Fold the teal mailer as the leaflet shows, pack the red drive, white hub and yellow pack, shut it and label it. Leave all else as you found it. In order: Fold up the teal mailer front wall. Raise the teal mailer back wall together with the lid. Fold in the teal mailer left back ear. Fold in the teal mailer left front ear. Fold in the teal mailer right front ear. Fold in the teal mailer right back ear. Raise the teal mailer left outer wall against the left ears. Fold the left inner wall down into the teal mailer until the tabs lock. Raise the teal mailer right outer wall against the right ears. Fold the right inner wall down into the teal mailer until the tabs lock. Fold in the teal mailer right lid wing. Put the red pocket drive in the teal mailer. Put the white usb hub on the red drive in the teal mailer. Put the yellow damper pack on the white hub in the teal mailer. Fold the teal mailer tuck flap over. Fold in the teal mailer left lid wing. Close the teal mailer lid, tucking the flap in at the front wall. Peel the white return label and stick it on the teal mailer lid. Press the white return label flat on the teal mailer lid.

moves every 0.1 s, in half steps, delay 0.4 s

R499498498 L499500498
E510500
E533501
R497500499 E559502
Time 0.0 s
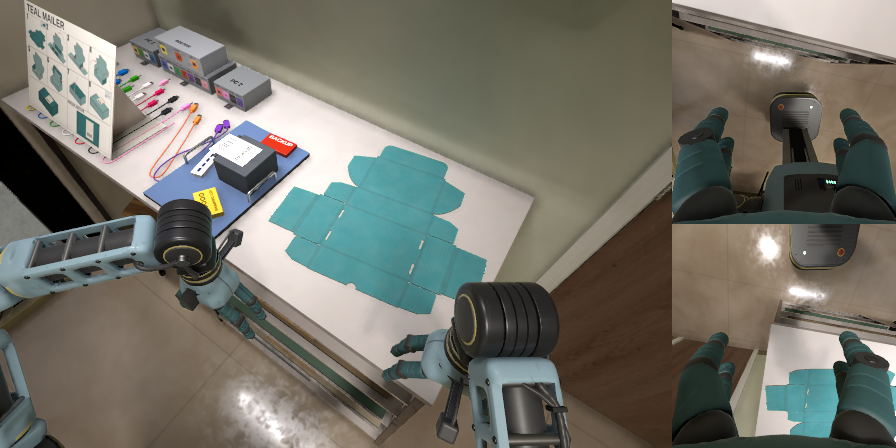C552 R541630283500600500409500541112t519434631i519566631m481566631r481434631e538606213 L456648317500600500591500459112t519566631i519434631m481434631r481566631e384609297

L497498499 E571503
E559502
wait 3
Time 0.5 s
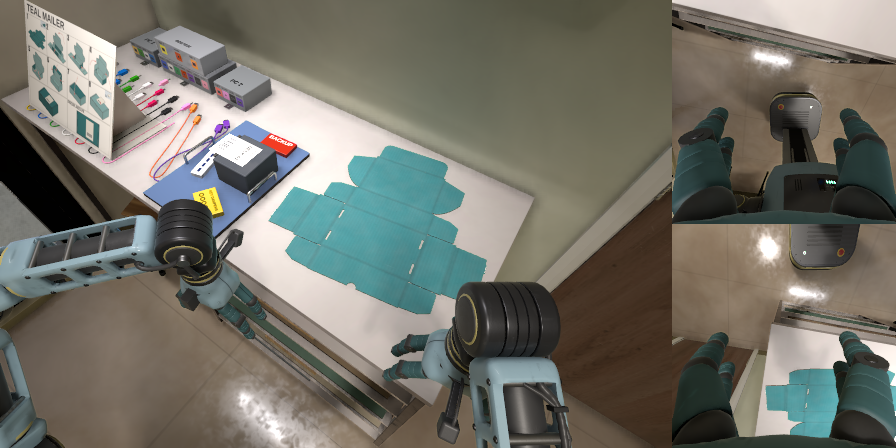C552 R541630283500600500409500541112t519434631i519566631m481566631r481434631e538606213 L456648317500600500591500459112t519566631i519434631m481434631r481566631e384609297

hold
hold
hold
hold
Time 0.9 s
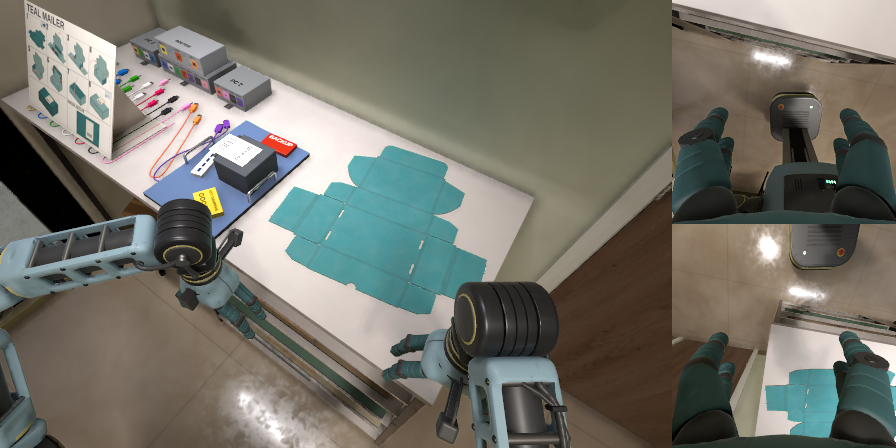C552 R541630283500600500409500541112t519434631i519566631m481566631r481434631e538606213 L456648317500600500591500459112t519566631i519434631m481434631r481566631e384609297

hold
L498500498
Re502496500 Le500496502
hold
Re505488495 Le499488504
Re507486495 Le497486505
Re509482493 L500500498e497482507
Re511480492 Le495480507
Re511478492 Le495478507
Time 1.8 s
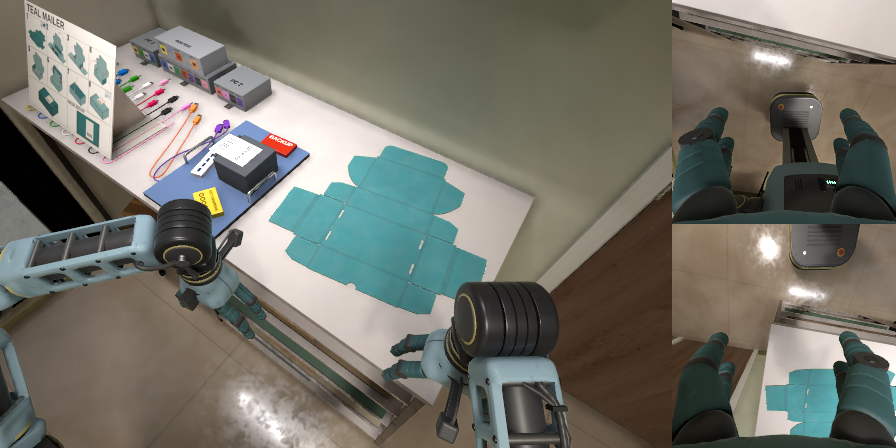C552 R541630283500600500409500541112t519434631i519566631m481566631r481434631e538606213 L456648317500600500591500459112t519566631i519434631m481434631r481566631e384608297

R498500498e511476492 L498500498e495476507
Re511474490 Le495474507
Re513472490 L498500498e495470509
Re513468492 Le495468509
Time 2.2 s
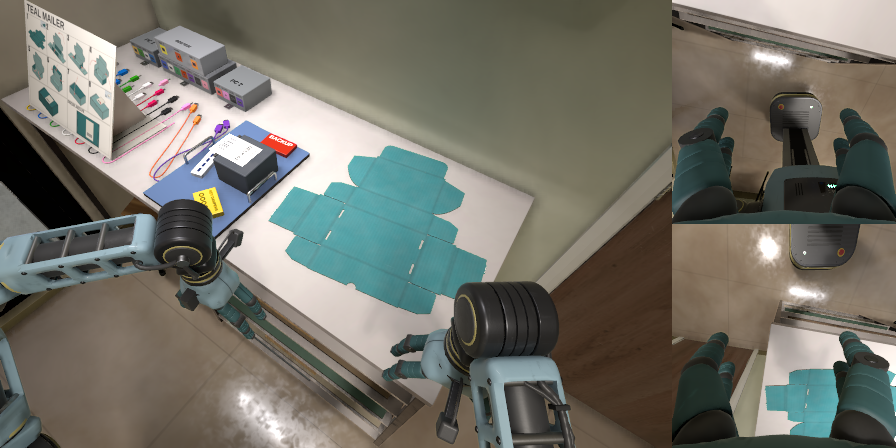C552 R541630283500600500409500541112t519434631i519566631m481566631r481434631e539603212 L456648317500600500591500459112t519566631i519434631m481434631r481566631e383606297

R500500498e515466492 Le495464511
Re515466492 Le495464511
Re515464492 Le497462510
R498500498e515462494 Le497460510
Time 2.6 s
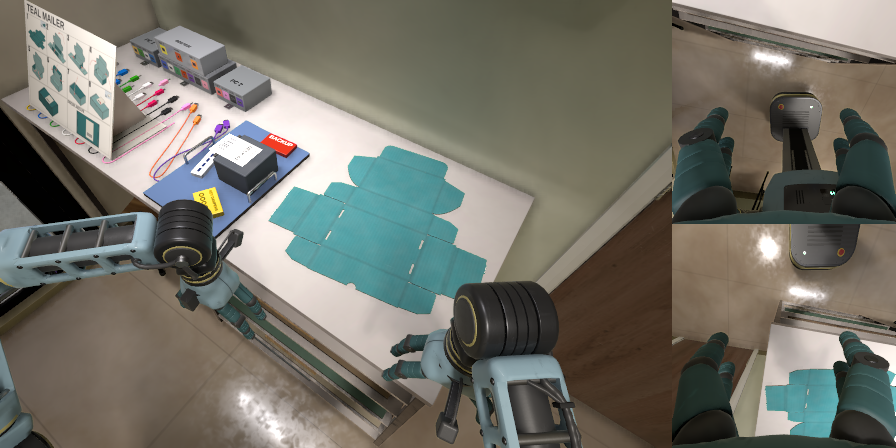C552 R541630283500600500409500541112t519434631i519566631m481566631r481434631e541599210 L456648317500600500591500459112t519566631i519434631m481434631r481566631e382601299

Re515460494 Le500458512
Re515458494 L498500498e500456512
Re516458496 Le500456514
Re516458496 Le502456514
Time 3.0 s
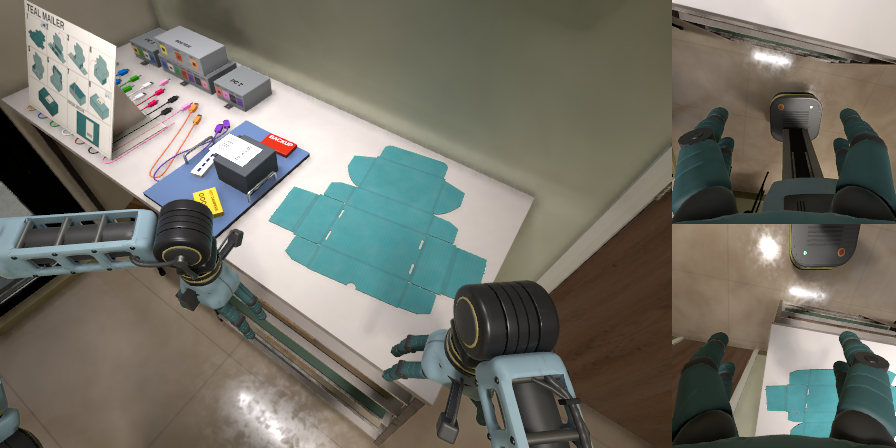C552 R541630283500600500409500541112t519434631i519566631m481566631r481434631e544594208 L456648317500600500591500459112t519566631i519434631m481434631r481566631e382595300

Re514458498 Le502456514
Re514458498 Le504456514
Re514458500 Le506456513
Re516460502 Le506456513
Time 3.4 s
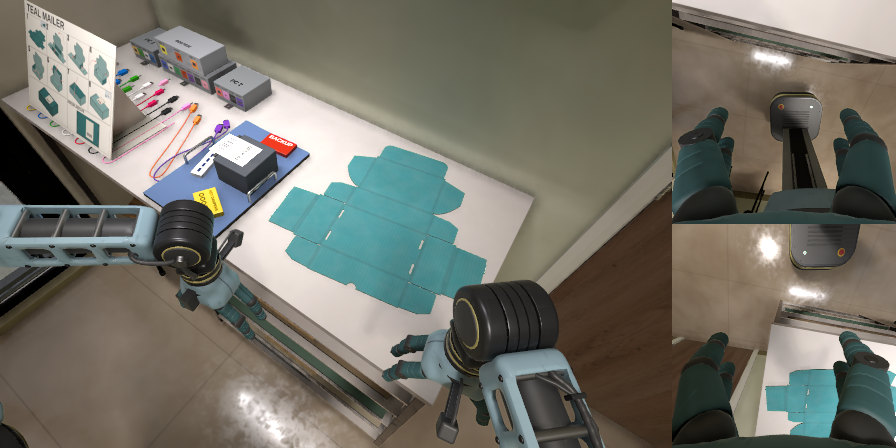C552 R541630283500600500409500541112t519434631i519566631m481566631r481434631e546587207 L456648317500600500591500459112t519566631i519434631m481434631r481566631e381588302

Re518462501 Le508456513
Re519464503 Le508456513
Re519466503 Le510458513
Re519468505 Le510460513
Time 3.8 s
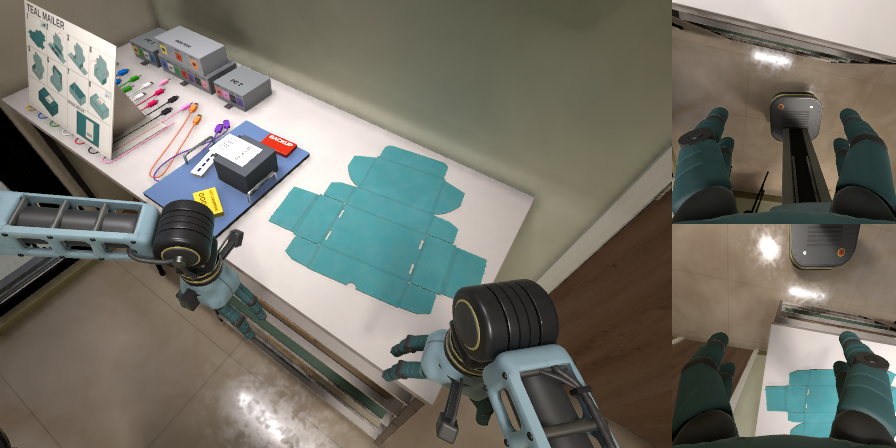C552 R541630283500600500409500541112t519434631i519566631m481566631r481434631e548580207 L456648317500600500591500459112t519566631i519434631m481434631r481566631e382581304

Re519468505 Le512460514
Re519468505 Le512458514
Re517466508 Le514458514
Re517466508 Le516458514
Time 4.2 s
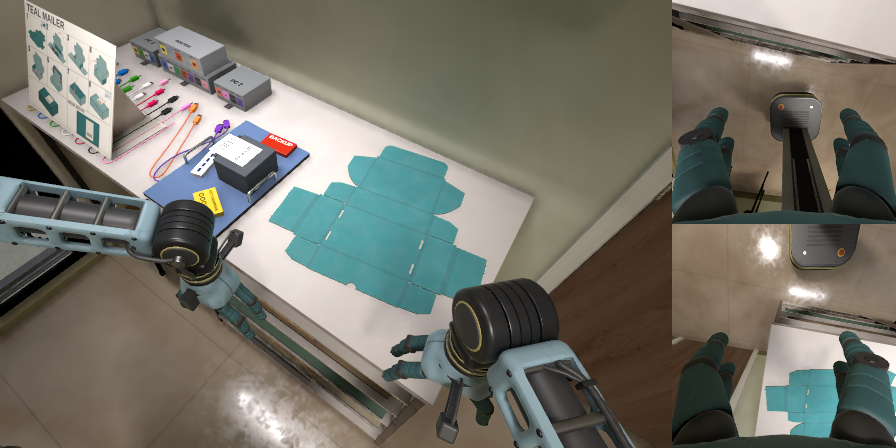C552 R541630283500600500409500541112t519434631i519566631m481566631r481434631e551574207 L456648317500600500591500459112t519566631i519434631m481434631r481566631e383574306

Re515466508 Le516458514
Re516466510 Le516460514
Re516468510 Le518460514
Re514466510 L498498498e518462514
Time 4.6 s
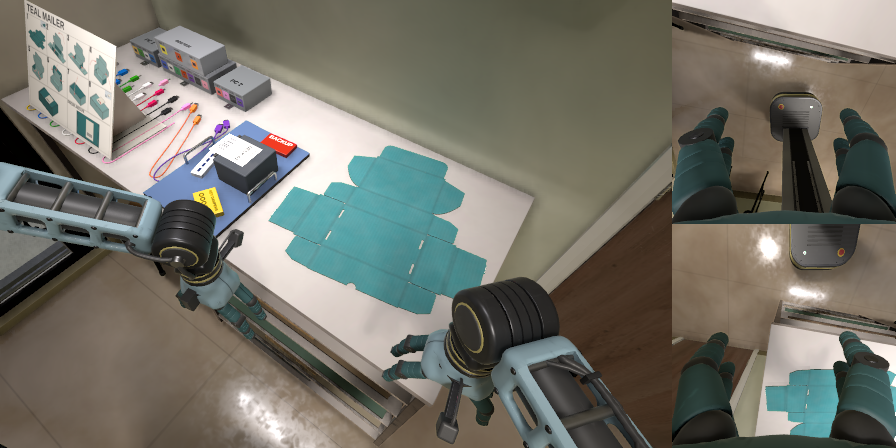C552 R541630283500600500409500541112t519434631i519566631m481566631r481434631e554569208 L456648317500600500591500459112t519566631i519434631m481434631r481566631e385567308

Re514466510 Le518462514
Re512466510 Le520464513
R498496498e512466510 Le520464513
Re510466513 Le522464513
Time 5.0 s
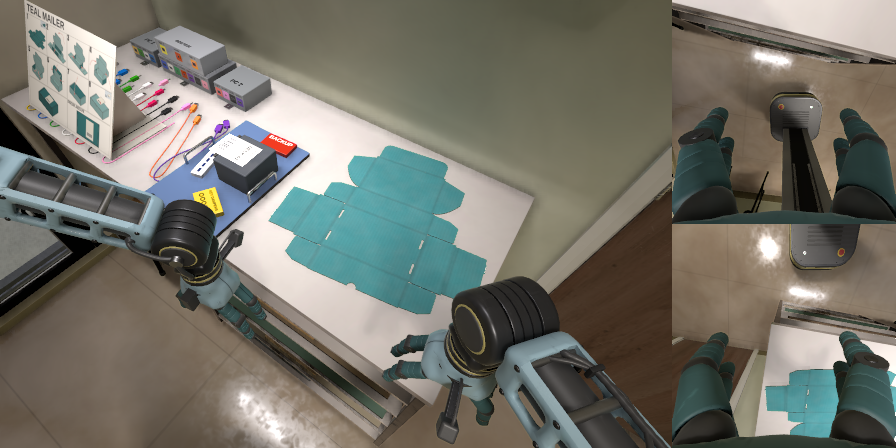C552 R541630283500600500409500541112t519434631i519566631m481566631r481434631e557564209 L456648317500600500591500459112t519566631i519434631m481434631r481566631e388560310

Re510468513 Le520468511
Re508472511 Le518472512
Re508476511 Le516478510
Re505478509 Le513480508
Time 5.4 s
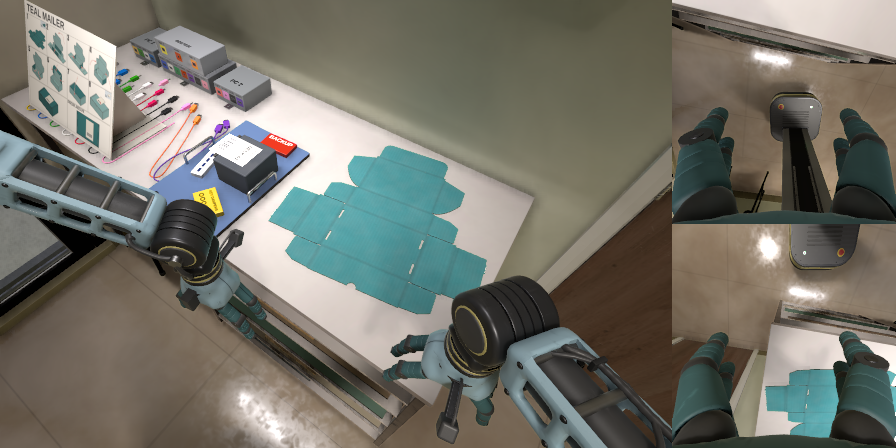C552 R541630283500600500409500541112t519434631i519566631m481566631r481434631e559558210 L456648317500600500591500459112t519566631i519434631m481434631r481566631e391554312

Re505482509 Le513482506
Re503484508 L498496498e511484507
Re503486508 Le509488505
R498496498e503486506 Le507490505
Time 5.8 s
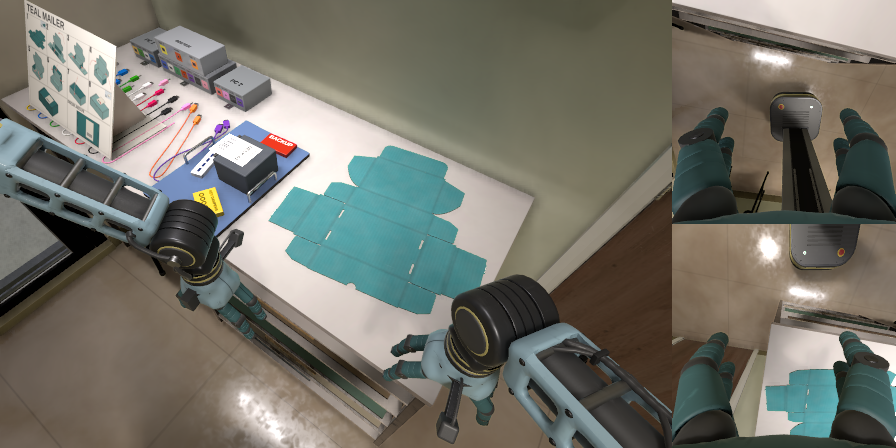C552 R541630283500600500409500541112t519434631i519566631m481566631r481434631e560553212 L456648317500600500591500459112t519566631i519434631m481434631r481566631e394549314

Re503490506
hold
hold
hold
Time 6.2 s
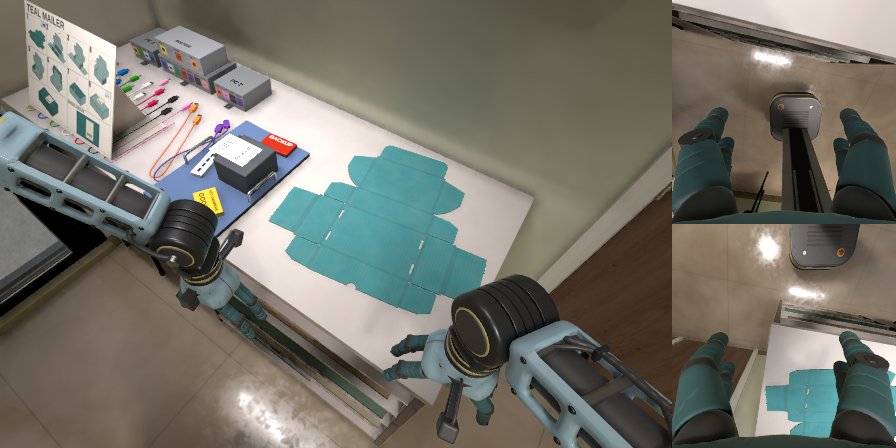C552 R541630283500600500409500541112t519434631i519566631m481566631r481434631e561550213 L456648317500600500591500459112t519566631i519434631m481434631r481566631e396546315

hold
B503501495
B512505482
B525509463
